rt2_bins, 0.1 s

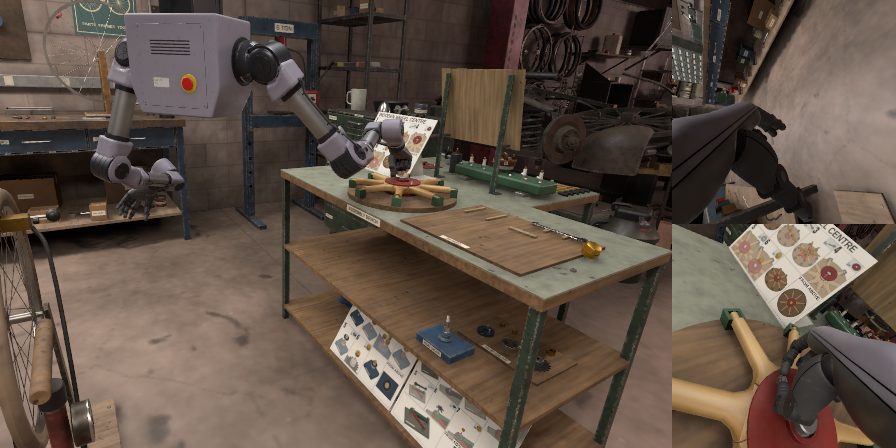R 540 -507 865, 2 0 -100, 99 -16 2, 2, tips 16 34 108, 22 57 109, 5 45 63, -12 43 56, -28 40 51. L 189 445 667, -52 1 -85, -22 -97 12, 96, tips 15 12 123, 26 -105 124, 5 -106 125, -16 -106 122, -40 -102 103. Base. Camera -1075 -794 1232, 90 29 -33, 32 -95 4

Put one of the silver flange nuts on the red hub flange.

0 127 128 128 128 128 92 255 128 130 127 128 126 127 128 128 128 128 128 128 128 128 128 128 128 128 128 128 128 0 128 128 128 128 128 128 128 128 128 128 128 128 128 128 128 128 128 128
